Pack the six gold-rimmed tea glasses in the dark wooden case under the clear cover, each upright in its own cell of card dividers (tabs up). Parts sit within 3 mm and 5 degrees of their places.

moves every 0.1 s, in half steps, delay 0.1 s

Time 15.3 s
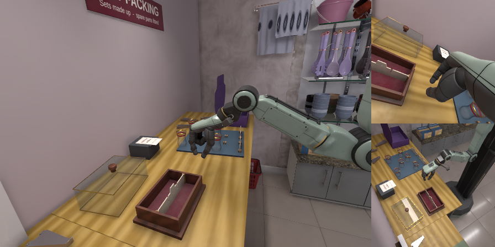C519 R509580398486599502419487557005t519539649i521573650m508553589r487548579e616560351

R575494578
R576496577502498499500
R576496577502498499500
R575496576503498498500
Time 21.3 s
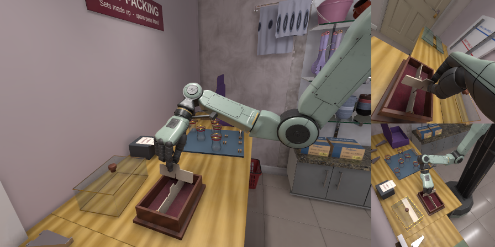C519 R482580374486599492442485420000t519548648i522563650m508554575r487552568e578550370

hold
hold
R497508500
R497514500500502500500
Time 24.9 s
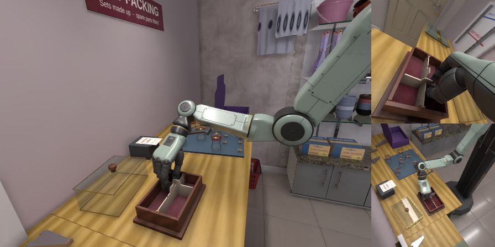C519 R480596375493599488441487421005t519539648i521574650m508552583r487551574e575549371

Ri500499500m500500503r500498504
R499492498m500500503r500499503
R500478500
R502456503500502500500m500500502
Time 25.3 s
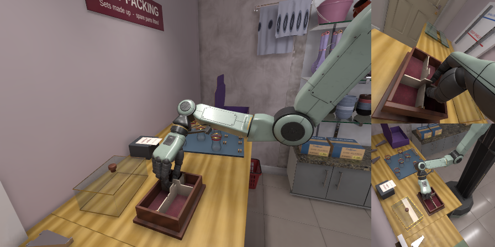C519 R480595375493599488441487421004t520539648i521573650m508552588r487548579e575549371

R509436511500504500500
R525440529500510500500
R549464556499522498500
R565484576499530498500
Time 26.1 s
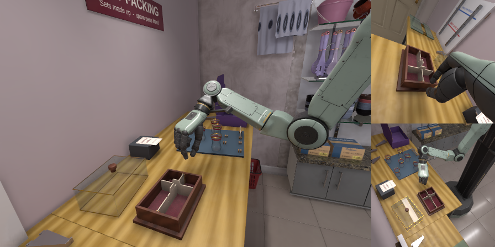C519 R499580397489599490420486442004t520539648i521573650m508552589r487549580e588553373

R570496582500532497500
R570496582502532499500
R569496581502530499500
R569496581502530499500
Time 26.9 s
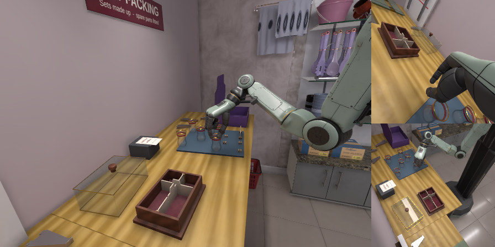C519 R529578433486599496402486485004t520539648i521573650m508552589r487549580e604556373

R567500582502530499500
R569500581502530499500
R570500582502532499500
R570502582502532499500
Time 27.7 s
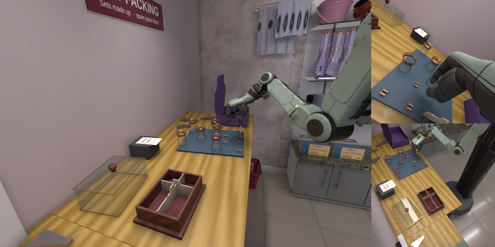C519 R560578469486599503406486532004t520539648i521573650m508552589r487549580e611555381

R561502571502528499500
R549500556502522499500
R533500538502514499500
R516500520502508499500
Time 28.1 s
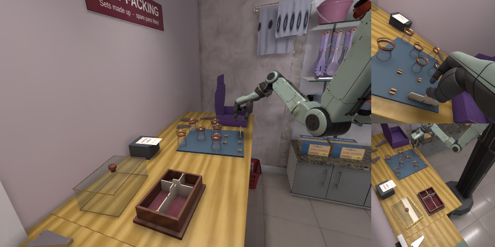C519 R572578483487599505414486548004t520539648i521573650m508552589r487549580e614553387

R506502508
hold
hold
hold
R499512498500502500500
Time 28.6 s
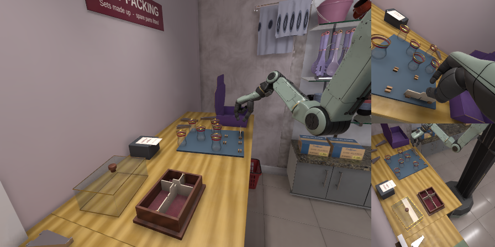C519 R573578485487599506415486550004t520539648i521573650m508552589r487549580e614552389

R499526498
R500540500
R501548502499500498500
R500552500
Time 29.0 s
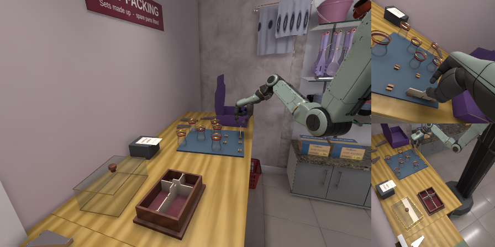C519 R573584484487599506415486551004t520539648i521573650m508552589r487549580e614553387

R500550500i500499500
R500538500t500503500i501496500
R499524498
R499510498t500503500i501495500
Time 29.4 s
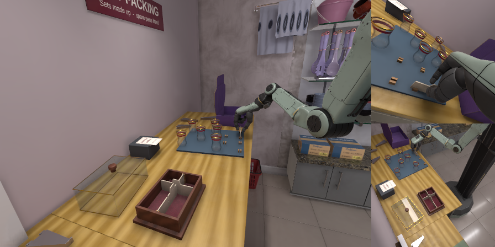C519 R573594485488599505415487551003t520540648i521572650m508552589r487549580e614554386

Rt500503500i500496500
Rt500503500i500496500
Rt499503500i500495500
Rt499503500
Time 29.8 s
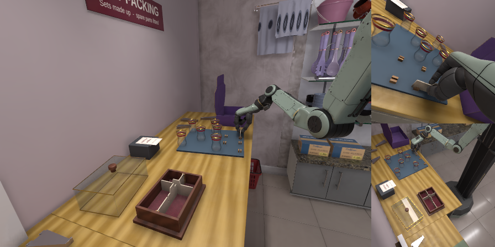C519 R573595484488599506415487551000t520544648i522566650m508552589r487549580e614554385

Rt500499500i500499499
R500498500t501510497i502489496m500500499r500500498
R500484500t503522491i504478490m500500496r500500496
R498466497t504530487i506471486
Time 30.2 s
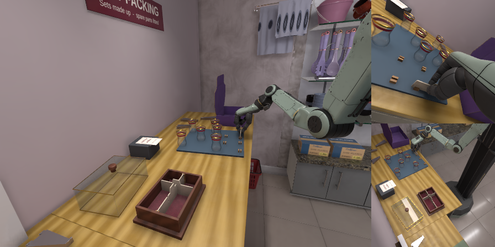C519 R573595484488599505415487551000t519545648i522563650m508552589r487549579e614554385

R489442483500494500500m500500496r500500496
R478426469500486500500m500500496r500500497
R464422452498478501500m500500496r500500497
R453428438497474500500m500500496r500501497
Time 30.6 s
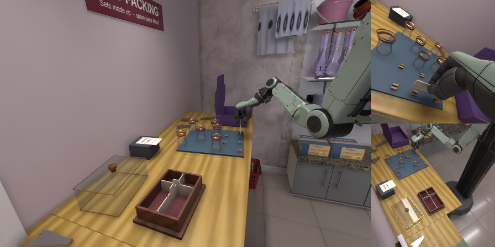C519 R571584481488599505413487547000t519547648i522562650m508552583r487549574e614554385

R447442430496470498500
R441458422496468498500m500500496r500501497
R437478417497470500500
R435494411496470501500m500501497r500501497
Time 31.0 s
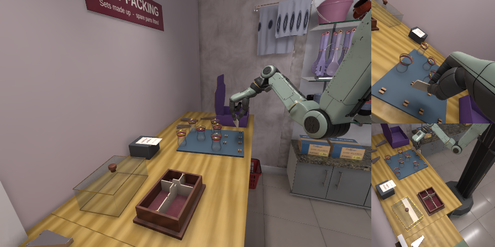C519 R560571466488599502405488528000t519547648i522562650m508553579r487550571e610554385

R434500410496470501500
R435500411497472500500
R435500411497472500500
R434500410496470501500
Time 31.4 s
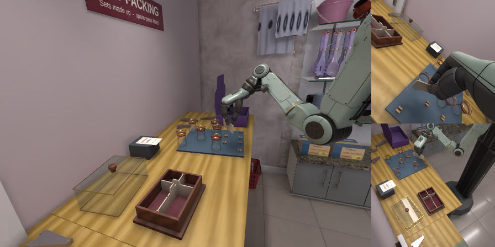C519 R546570446489599498401489507000t519547648i522562650m508553576r487551568e607556378

R434502410496470501500
R435502411497470500500
R435502411497470500500
R433504413496472501500
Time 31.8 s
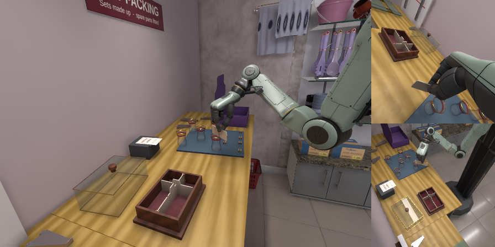C519 R531570427491599494402490485000t519547648i522562650m508554576r487551568e603556374

R432506411496472501500
R434506410496470501500t506528487m500501500r499501500
R435506411498470501500
R433506413498472501500
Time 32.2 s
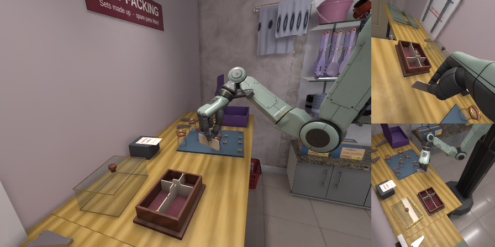C519 R517571407493599490407490464000t519547648i522562650m508554576r486551568e598556371

R432508411496472501500
R434508410496472501500
R435506411497472500500
R435508411497472500500
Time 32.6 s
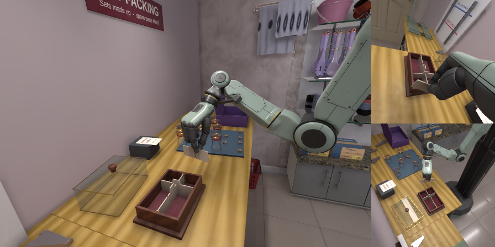C519 R503573388496599488417490445000t519547647i522562650m508554576r486552568e591555369

R432510411497470502500
R433512413497472502500
R439514416497474500500
R447518427497476500500
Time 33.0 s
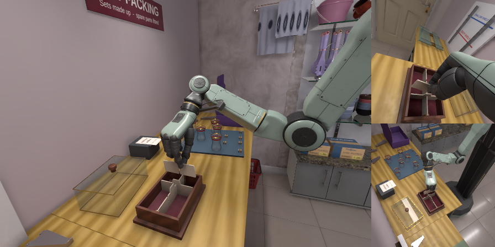C519 R489575368500599486431490429000t519547647i522562650m508554576r486552568e580551368

R466524453497484502500
R484526480
R495518494
hold
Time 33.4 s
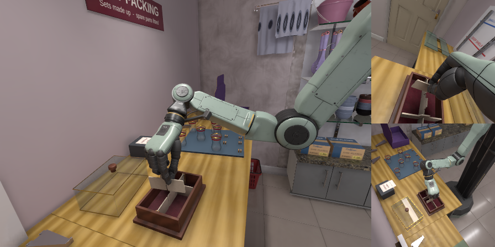C519 R481580357502599485440489421000t519547647i522562650m508554576r486552568e573549366

hold
hold
R500502500500498503500
R503504500498498504500
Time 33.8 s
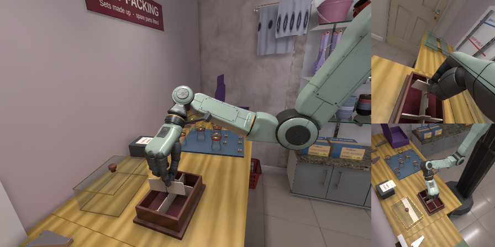C519 R481581357501599485440488421000t519547647i522562650m508554576r486552568e573549366

R504504499
R502502499
hold
hold
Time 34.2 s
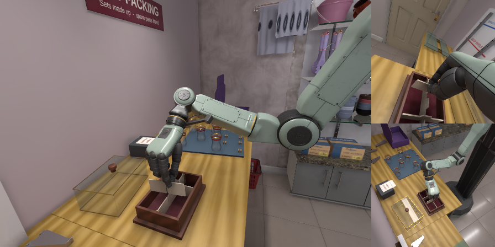C519 R481581357499599484441487421000t519547647i522562650m508554576r486552568e574549366

hold
R501508502
R501516502
R500516500
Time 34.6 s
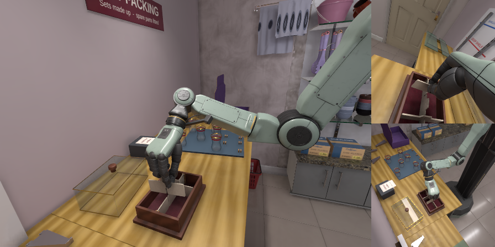C519 R481582357500599484441487421000t519547647i522562650m508554576r486552568e574549366

R498512501501500502500t507528488
R498510501502500503500
R502512499501502504500
R504516499503500508500
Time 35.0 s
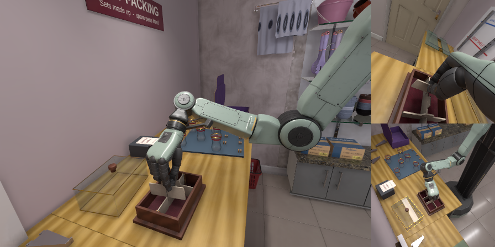C519 R481585357499599485441487421000t520547648i522562650m508554576r486552568e575550365

R504520499505500509500
R502522499502500506500
R499522498501500504500
R498516497
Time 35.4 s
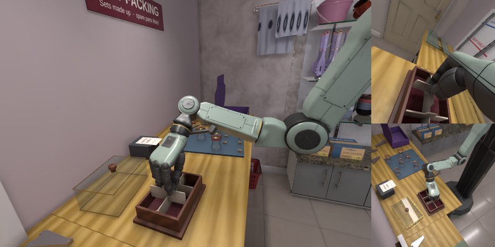C519 R482589357494599487441485420000t520547648i522562650m508554576r486552568e579552364

R498508497
R499506498
R500506503
hold
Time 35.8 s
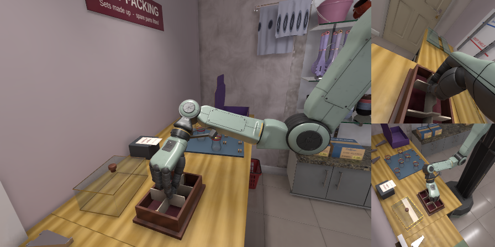C519 R481592357492599487441485420000t520547648i522562650m508554576r486552568e580552364

hold
hold
R500510500501500502500
R502520499502500503500
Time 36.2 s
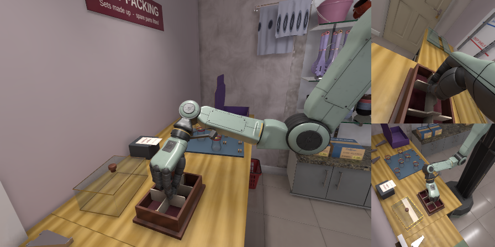C519 R481592357493599487441485420000t520547648i522562650m508554576r486552568e580552364

R502520499
R502514499t505522491i504479490
Rt502508498i501493498
R503502500t500499500i500501500
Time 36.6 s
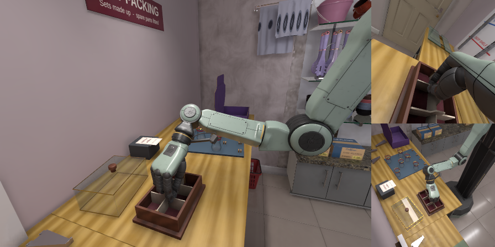C519 R481595357491599488442485420000t520547648i522562650m508554576r486552568e581553363

hold
R502502499t501499500
R503502498t501499500i500500499
R508500497t501497500i500502500
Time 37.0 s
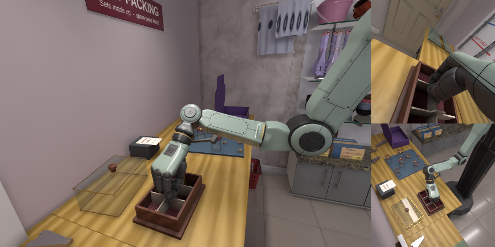C519 R482595357491599488442485420000t519545648i522565650m508554576r486552568e581553363

Rt501493500i499508500m500498503r500499503
Ri498509500m500499504r500499506
R500500500t500497501i499506500m500499509r501499506
Rm500500506r501499506
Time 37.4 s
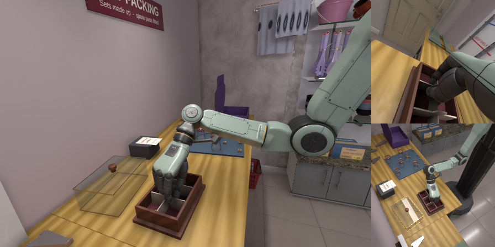C519 R483595356491599488442485420004t520539648i521571650m508553579r486551571e582553363

R500498500i500499500r500499505
R500484500i500499500m500500503r500498505
R500466503t500498500i500502500r500499503
R499446511500502500500t499495500i499506500m500500503
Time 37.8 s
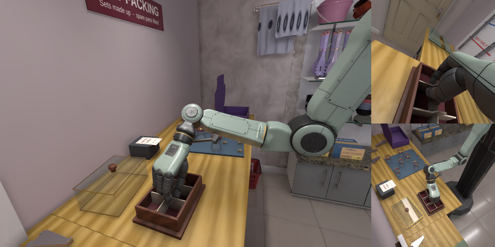C519 R483594356491599488442485420005t520539649i521573650m508553585r486549578e582553363

R501438527499504498500t500491500i499509500m500500503
R503456559500508497500t500490500i499510500
R504482592502514496500t500489500i499511500
R504492604503516498500t500489500i499511500
